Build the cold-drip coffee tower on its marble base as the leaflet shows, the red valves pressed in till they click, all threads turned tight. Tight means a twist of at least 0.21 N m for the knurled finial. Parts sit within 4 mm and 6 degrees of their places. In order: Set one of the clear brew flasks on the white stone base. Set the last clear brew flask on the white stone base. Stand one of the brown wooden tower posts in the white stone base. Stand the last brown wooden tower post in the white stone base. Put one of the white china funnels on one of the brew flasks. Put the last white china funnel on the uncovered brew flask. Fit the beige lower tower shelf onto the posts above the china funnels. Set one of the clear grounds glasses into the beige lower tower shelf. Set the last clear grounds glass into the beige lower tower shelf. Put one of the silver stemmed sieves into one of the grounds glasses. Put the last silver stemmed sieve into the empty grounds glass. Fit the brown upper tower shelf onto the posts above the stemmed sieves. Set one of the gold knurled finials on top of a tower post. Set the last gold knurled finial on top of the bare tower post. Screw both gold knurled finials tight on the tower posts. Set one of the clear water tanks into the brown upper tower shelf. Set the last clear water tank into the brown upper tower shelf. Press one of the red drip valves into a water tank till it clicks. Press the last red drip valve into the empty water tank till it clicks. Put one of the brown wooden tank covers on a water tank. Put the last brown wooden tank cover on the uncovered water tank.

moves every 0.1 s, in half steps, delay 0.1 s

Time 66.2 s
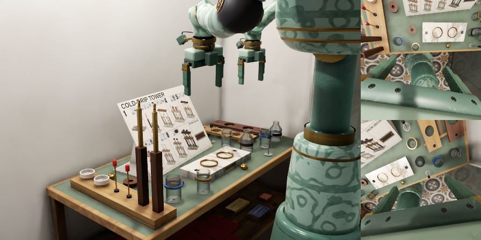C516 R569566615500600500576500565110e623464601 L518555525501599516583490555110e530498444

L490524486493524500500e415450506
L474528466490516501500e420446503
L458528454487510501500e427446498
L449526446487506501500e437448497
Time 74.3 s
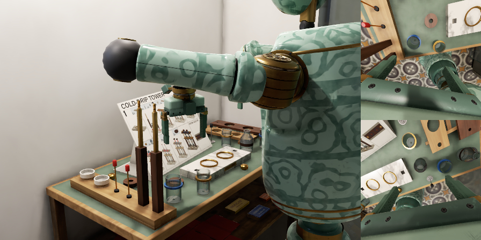C516 R569591615500600500576500565110e642541615 L502591510500600500591500542110e470522445

R501498498
hold
hold
R498500499502500501460 L498492503500500500460
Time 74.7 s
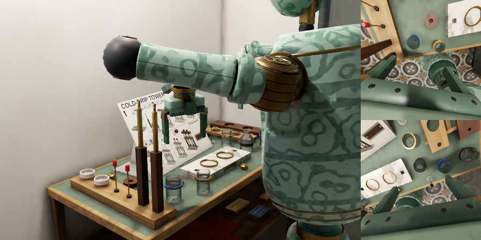C516 R569591615500600500576500565110e642541615 L502590510500600500591500542110e470521446

R499500502505500503460 L492478509502502501460
R497512505507500507460 L480454513503508502460
R496530507511500509484 L472436513507512504476
R494550506512502510500 L465430506513520506500
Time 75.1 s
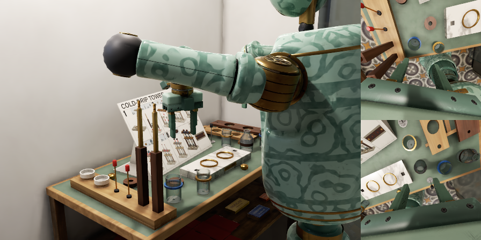C516 R569592616498600503576500565056e643541614 L500585511500600501592500540052e470519445

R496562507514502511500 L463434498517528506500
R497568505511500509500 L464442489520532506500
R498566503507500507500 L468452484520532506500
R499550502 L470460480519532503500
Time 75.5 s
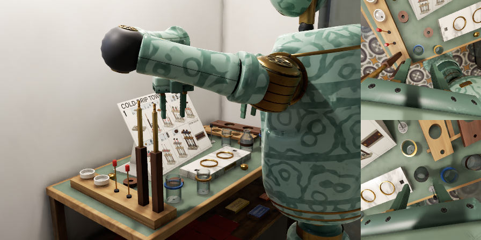C516 R568604617491599511577500564054e645543613 L492571511497599513597500523046e471516435

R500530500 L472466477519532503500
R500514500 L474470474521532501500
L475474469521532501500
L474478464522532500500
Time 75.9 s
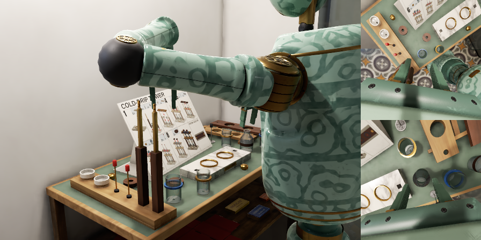C516 R567612617489599513577500564054e645545613 L486564507500596528600500499046e473521420

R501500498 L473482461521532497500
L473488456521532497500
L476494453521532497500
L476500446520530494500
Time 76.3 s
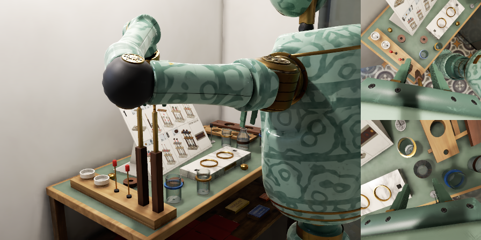C516 R567612617489599513577500564054e645545613 L481560499511590542597500475046e478528405

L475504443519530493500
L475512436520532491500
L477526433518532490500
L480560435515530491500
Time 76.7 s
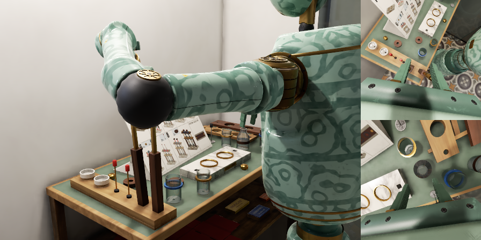C516 R568612617489599513577500564054e645545613 L476559487526582551589500454046e486533393

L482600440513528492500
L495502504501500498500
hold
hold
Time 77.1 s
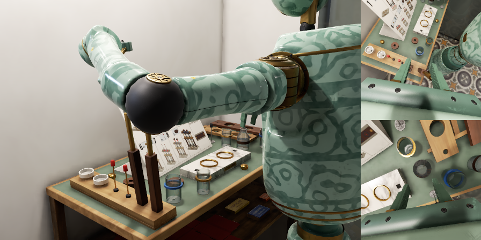C516 R568613617489599513577500564054e645545613 L474559481533578553585500447046e488534390

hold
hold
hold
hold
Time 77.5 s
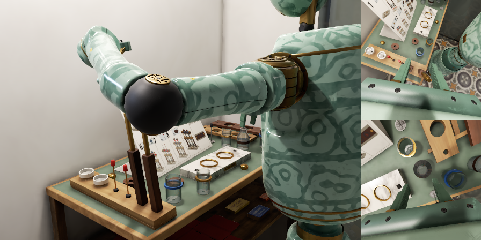C516 R568612617489599513577500564054e645545613 L474559482533577554585501447046e488534390

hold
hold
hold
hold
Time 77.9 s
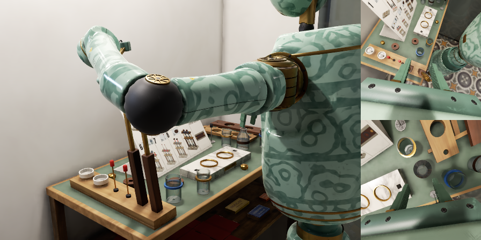C516 R567612617489599513577500564054e645545613 L474559482533577554585501447046e488534389

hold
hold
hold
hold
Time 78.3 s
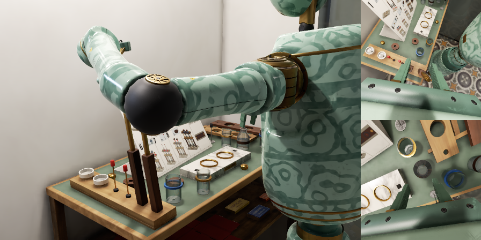C516 R567612617489599513577500564054e645545613 L474559482533577554585501447046e488534389

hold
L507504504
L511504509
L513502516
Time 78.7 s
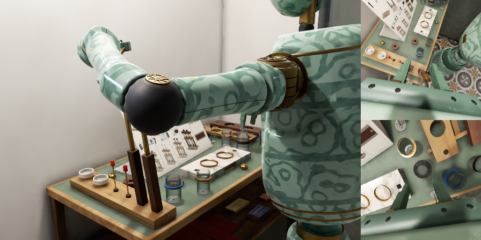C516 R567612617489599513577500564054e645545613 L474559482533577554585501447046e488534390

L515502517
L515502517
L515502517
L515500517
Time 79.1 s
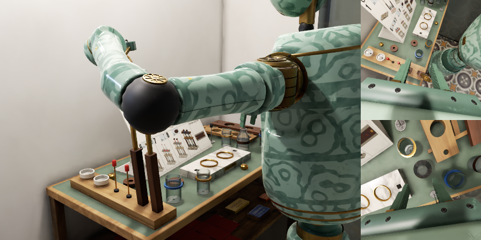C516 R567612617489599513577500564054e645545613 L477559485533577554585500447046e487534391

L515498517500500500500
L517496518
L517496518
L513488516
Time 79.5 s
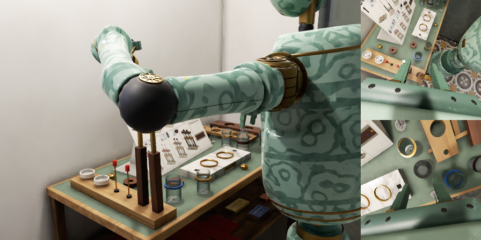C516 R567612617489599513577500564054e645545613 L480559489533578554585500447046e485534393

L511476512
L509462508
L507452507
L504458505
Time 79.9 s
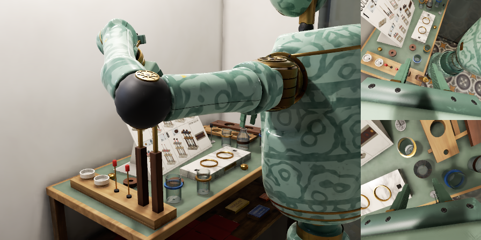C516 R567612617489599513577500564054e645545613 L482554492533578554585500447046e484532395

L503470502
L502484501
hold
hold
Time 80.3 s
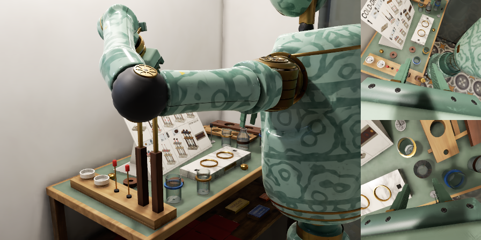C516 R567612617489599513577500564054e645545613 L483547492533578554585500447046e482531397

hold
R498498506 L496492495
R496498514 L489484488
R492498523 L468482479496500502500
R488496530 L449490472493502503500
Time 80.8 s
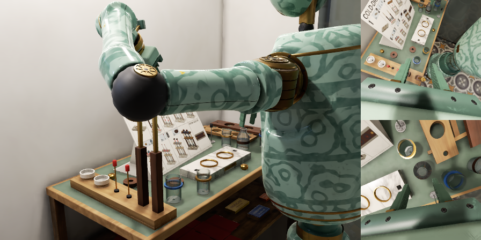C516 R567612619489599513577500564054e644545613 L482546491533578554585500447046e483530397

R490496527502498501500 L435516475490502505500
R492498519 L431544481487502508500
L433566485487504508500e490504515
R499498502500500500500 L437580483487504508500
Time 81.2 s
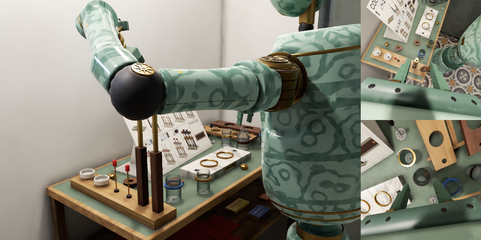C516 R565612624489598513576500564054e643546614 L469549487531582548584500446046e481530399

L451590476492506505500
L473600468499508502500
R500500500 L502596461507508497500
L527588455512508493500
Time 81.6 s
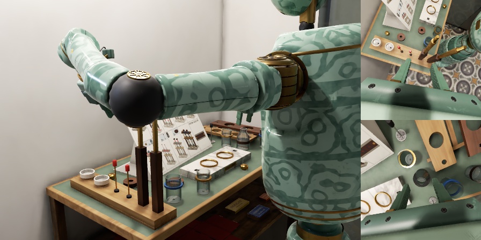C516 R565612624489598513576500564054e643546614 L459567482531585542581499442046e481534399

L546582456517510489500
L555580459518510488500
L554584476515508488500
L549588491512506489500
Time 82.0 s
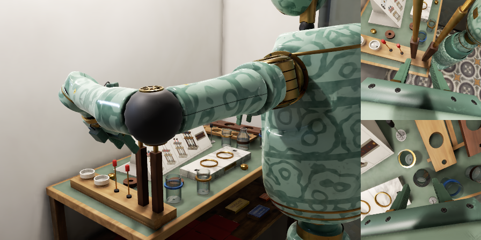C516 R565612624489598513576500564054e642546614 L467585473540577549577500436046e489538389

L534584506507504493500
L523572515505502496500
L513552516
L507532512
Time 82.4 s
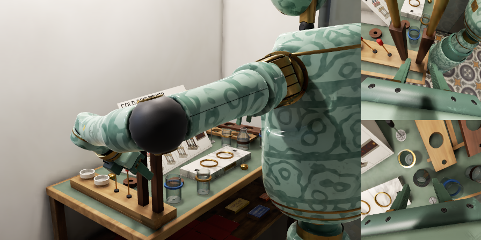C516 R565612624489598513576500564054e642546614 L475602474547571553575500434046e490542388

L501514506
hold
hold
hold
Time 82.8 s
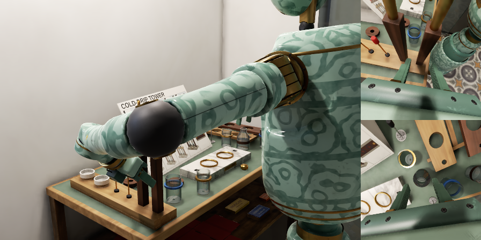C516 R565612624489598513576500564054e642546614 L476607475547571553575500434046e489543390

hold
hold
L500496500
hold
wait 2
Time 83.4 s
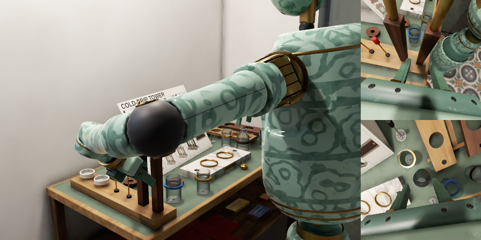C516 R565612624489598513576500564054e642546614 L476606476547571553575500434046e489543390

R500506500
R502516501
R503530499
R501538498
R500532500
